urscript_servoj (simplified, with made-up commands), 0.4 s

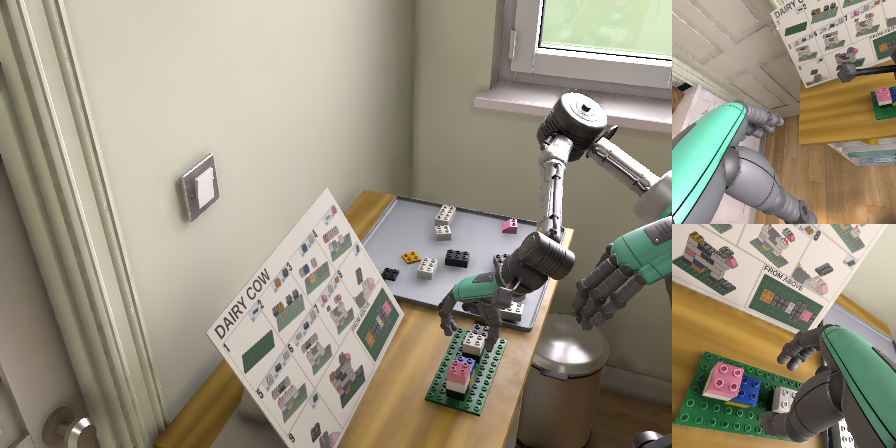R joints -40 138 66 124 79 -92 117, 485 -147 92, 2 2 -100, 77 -63 0, 56, tips 14 11 124, 23 82 125, 7 82 125, -10 41 63, -22 39 56. L joints 148 43 -70 116 106 -110 76, 349 95 346, 0 0 -100, -100 0 0, 96, tips 15 12 123, 21 -106 124, 4 -106 125, -13 -107 122, -28 -104 102. Torso joints 159. Base. Camera 691 751 909, 1 -84 -54, -100 2 -5
right: servoj([-0.6929, 2.4028, 1.1433, 2.1669, 1.3734, -1.5996, 2.0403])
right: rq_move(105)
right: set_thumb([0.014, 0.011, 0.124])
right: set_index([0.023, 0.082, 0.125])
right: set_middle([0.007, 0.082, 0.125])
right: set_ring([-0.010, 0.041, 0.063])
right: set_little([-0.022, 0.039, 0.056])
left: servoj([2.5832, 0.7544, -1.2253, 2.0206, 1.8584, -1.9148, 1.3340])
left: rq_move(0)
left: set_thumb([0.015, 0.012, 0.123])
left: set_index([0.021, -0.106, 0.124])
left: set_middle([0.004, -0.106, 0.125])
left: set_ring([-0.013, -0.107, 0.122])
left: set_little([-0.028, -0.104, 0.102])
set_torso([0.159])
set_base([0.000, 0.000, 0.0000])

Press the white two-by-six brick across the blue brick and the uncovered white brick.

right: servoj([-0.6685, 2.3880, 1.0996, 2.1751, 1.4686, -1.7437, 2.2857])
right: set_thumb([0.015, 0.010, 0.124])
right: set_ring([-0.010, 0.041, 0.066])
right: set_little([-0.022, 0.039, 0.059])
set_base([0.000, 0.000, -0.0001])
